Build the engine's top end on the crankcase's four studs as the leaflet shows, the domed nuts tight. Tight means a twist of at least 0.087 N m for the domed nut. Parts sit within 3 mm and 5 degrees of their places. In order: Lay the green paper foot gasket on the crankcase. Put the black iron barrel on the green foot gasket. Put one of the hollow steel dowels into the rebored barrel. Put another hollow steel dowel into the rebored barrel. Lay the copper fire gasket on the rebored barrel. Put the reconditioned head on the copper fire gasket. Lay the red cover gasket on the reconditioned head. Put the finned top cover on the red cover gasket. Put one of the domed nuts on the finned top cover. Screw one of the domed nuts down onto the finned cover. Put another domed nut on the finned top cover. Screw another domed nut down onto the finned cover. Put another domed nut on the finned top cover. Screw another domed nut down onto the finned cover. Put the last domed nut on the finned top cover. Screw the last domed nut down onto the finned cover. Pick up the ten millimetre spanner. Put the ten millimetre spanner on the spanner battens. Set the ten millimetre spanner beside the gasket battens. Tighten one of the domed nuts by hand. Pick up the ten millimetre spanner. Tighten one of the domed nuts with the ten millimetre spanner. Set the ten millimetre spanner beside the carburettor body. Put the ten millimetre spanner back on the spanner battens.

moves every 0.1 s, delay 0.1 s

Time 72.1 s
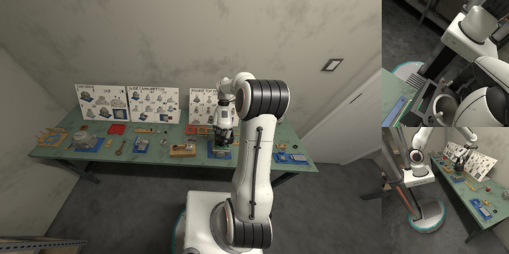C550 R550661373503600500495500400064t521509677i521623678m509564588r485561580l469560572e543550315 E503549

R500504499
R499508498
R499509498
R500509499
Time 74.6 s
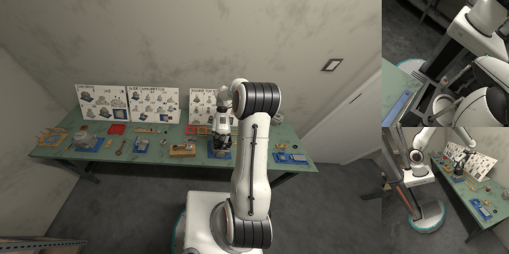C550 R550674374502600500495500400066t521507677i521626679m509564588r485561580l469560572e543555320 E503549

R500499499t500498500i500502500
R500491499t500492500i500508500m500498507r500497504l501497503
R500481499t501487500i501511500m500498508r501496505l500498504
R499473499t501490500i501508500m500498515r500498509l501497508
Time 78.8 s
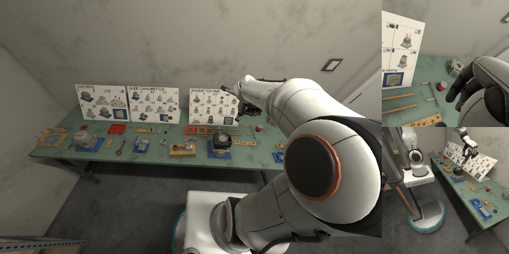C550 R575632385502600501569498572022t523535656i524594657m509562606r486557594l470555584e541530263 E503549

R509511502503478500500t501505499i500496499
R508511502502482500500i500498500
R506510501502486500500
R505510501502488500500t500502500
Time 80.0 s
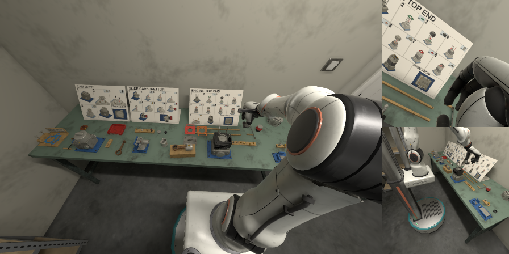C550 R582647388501600505512495599009t525545654i525588657m509562606r486557594l470555584e546531270 E503549

R505524501501488500500
R505529501501487501500
R504540500500489501500
R503548500501493500500
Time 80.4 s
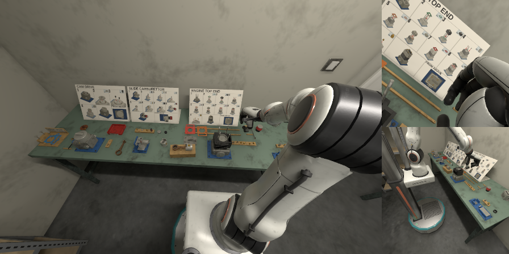C550 R584659389499600506494494600008t525545655i525588657m509562606r486557594l470555584e552533279 E503549

R501553499501496500500
R500554498
R499552498
R499549498
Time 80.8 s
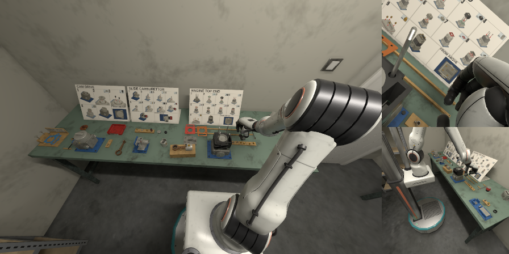C550 R585682389499600505488495599008t525545655i525588657m509562606r486557594l470555584e561540294 E503549

R500540499
R500528499
R499514499
R499504498
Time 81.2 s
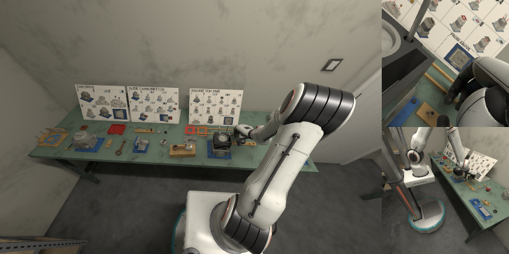C550 R585698389499600505489494599008t525545655i525588657m509562606r486557594l470555584e567548305 E503549

hold
hold
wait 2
R499499500
hold
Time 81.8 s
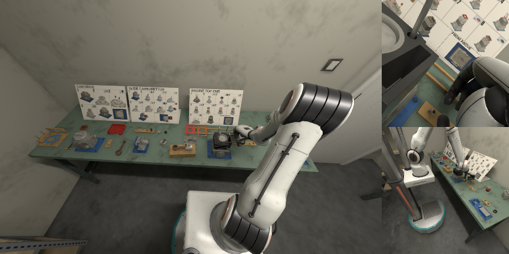C550 R585698389499600506489494599008t525545655i525588657m509562606r486557594l470555584e568548306 E503549

hold
hold
R496505499500502500500i500499500
R493511498500503500500t500503499i500497499m500500498r500500498l500500499
R493514498500502499500t500501500i500499500m500500499r499500500l501500500
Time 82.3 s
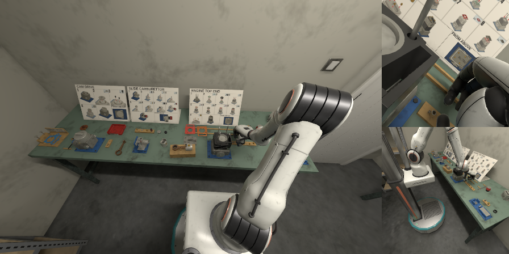C550 R584699389499600506490494599008t525545655i525588657m509562606r486557594l470555584e568549306 E503549

R497513499500501499500t500504499i500496499m500500497r500500498l500500498
R499512499t500500501i500499500m500500501r500500501l500500501
R499510499t500501499i500498499m500500501l500500501
R499505500t500499501i500501501
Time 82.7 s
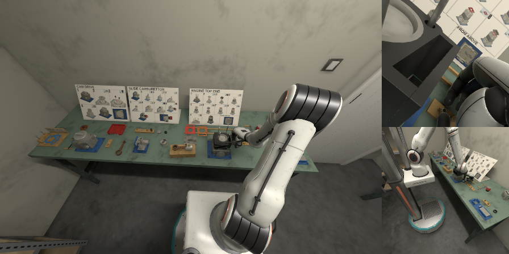C550 R582705389500600505492495600004t525548654i525585656m509562603r486557592l470555583e568552310 E503549

hold
R500500499
hold
Rt500502500i500498500
Rt500505500i500495500
R500500498
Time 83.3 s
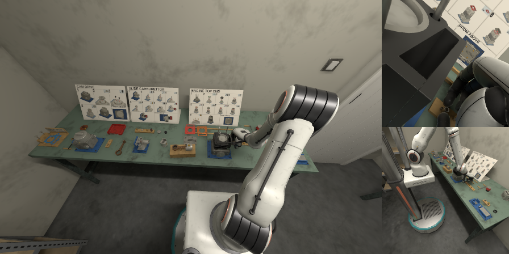C550 R582706389500600506492494599004t525548654i526585656m509561605r486557594l470555585e569553311 E503549

Ri500496500
R499501498t500503500i501495500
Rt500499500i500499500
Rm500500498r500500498l501500498
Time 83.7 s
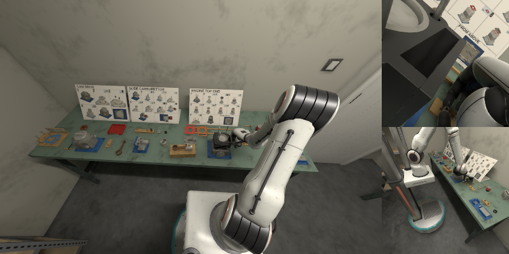C550 R582706389500600506492494599000t525552654i526581656m509561605r486557594l470555585e569553311 E503549

Rm500500497r500501496l501501497
Rt500501500i500499500m500500496
R500500499t500502500m500500497r500501497l500501497
Ri500498500m500500497r500501497
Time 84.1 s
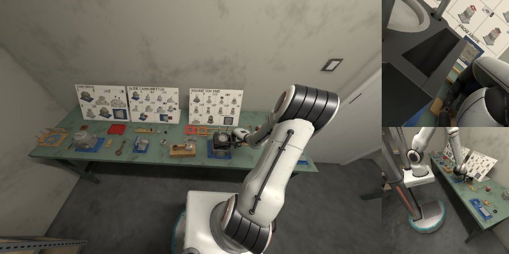C550 R582706389500600506492494599000t525552654i526580656m509562602r486558591l470556582e569553311 E503549

R500499499t500502499m500500497l500500498
Rr500500497l500500498
Rt500502499m500500498r500500498
hold
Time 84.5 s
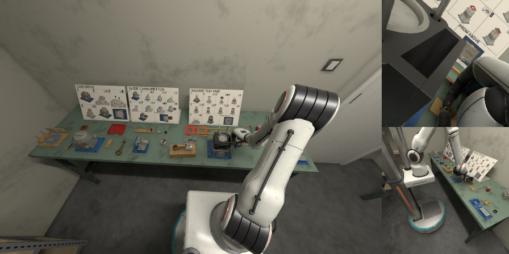C550 R582706389500600506492494599000t525552654i526580657m509562599r486558588l469557579e569552311 E503549

hold
R500498499
R500496499
R500493499
R500491499
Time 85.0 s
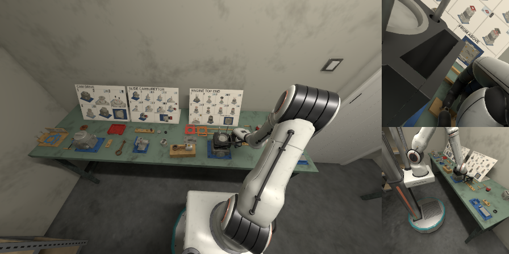C550 R582706388500600506492494599000t524552654i526580657m509562598r486558586l469557578e568552310 E503549

R500485499
R499479499
R497468499500499500500
R495459499500497500500
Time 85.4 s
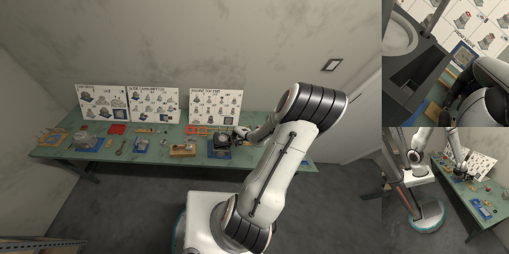C550 R582700388500600506492494599000t524552654i526580657m509562598r486558586l469557578e566548306 E503549

R493453498500494500500
R490452497500492501500
R487450497499490501500
R485450496499489501500
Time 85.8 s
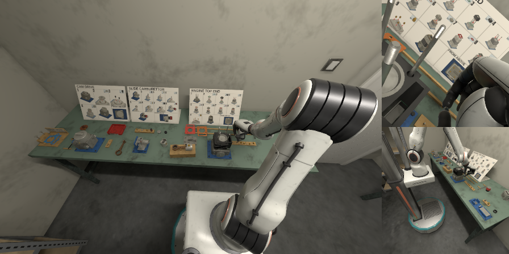C550 R579680388500600507484493598000t524552654i526580657m509562597r486558586l469557578e559539293 E503549

R484451496499488501500
R483452495499486501500
R480452494499484501500
R477455494499482501500
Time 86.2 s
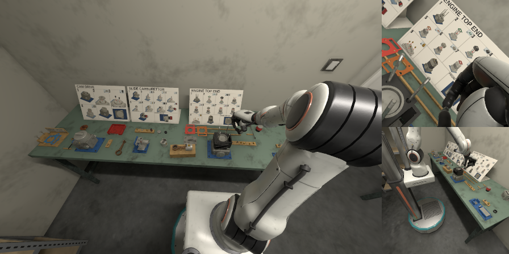C550 R572659386499600507467493594000t524552654i526580657m509562597r486558586l469557578e552534280 E503549

R473463493498479501500
R472475493498478502500
R478493495499483502500
R487507497499489502500
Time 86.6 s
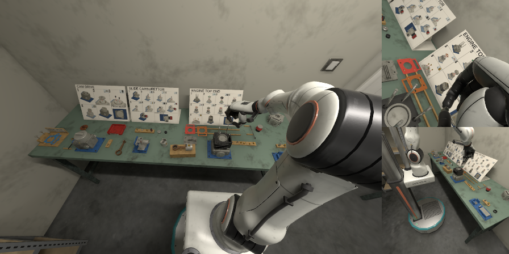C550 R561643383498600506441494580000t524552654i526580657m509562597r486558586l469557578e548532274 E503549

R494509498
hold
hold
hold
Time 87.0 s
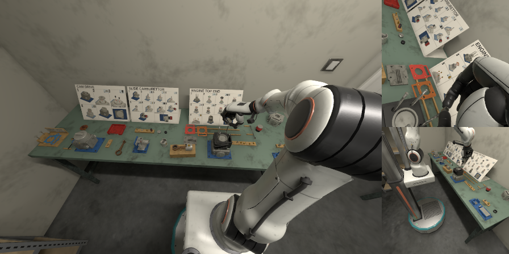C550 R558646382496600505433494574000t524552654i526580657m509562597r486558586l469557578e549532277 E503549

R501502499
R501505499500499500500
R501506499
R501504499
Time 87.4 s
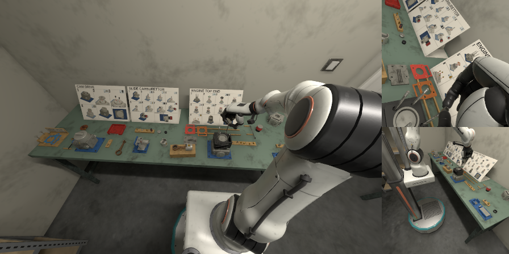C550 R558647382496600504433494574000t524552654i526580657m509562597r486558586l469557578e550533278 E503549

R500502499
R500502499
R500502499
R500502499t501502500i501497499
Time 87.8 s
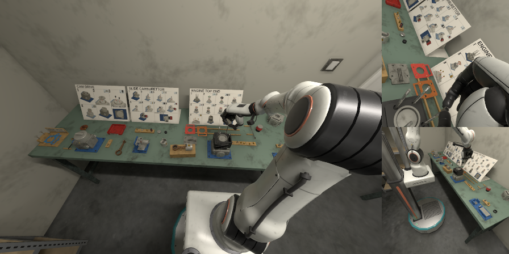C550 R558649382496600504433494574000t524552654i526580657m509562597r486558586l469557578e550533279 E503549

R500502499
R500502499
R500502499
R500502499
